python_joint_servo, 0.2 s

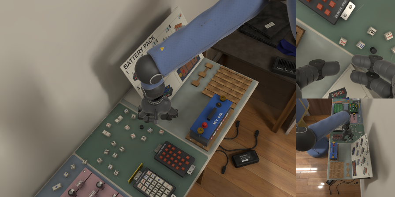R joints 101 27 -119 108 -68 -3 122, 727 -124 96, 8 -7 -99, 69 73 0, 17, tips 0 -21 158, 15 19 160, -15 19 160. Torso joints 767. Base. Camera 263 183 1092, 47 -28 -83, -62 -78 -9
arm.servo_j([1.769, 0.479, -2.074, 1.884, -1.183, -0.049, 2.130])
arm.gripper.move(0.017)
arm.move_thumb(0.000, -0.021, 0.158)
arm.move_index(0.015, 0.019, 0.160)
arm.move_middle(-0.015, 0.019, 0.160)
torso.move(0.767)
base.move(0.000, 0.000, 0.000)

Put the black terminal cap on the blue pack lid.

arm.servo_j([1.756, 0.402, -2.086, 1.797, -1.153, -0.071, 2.024])
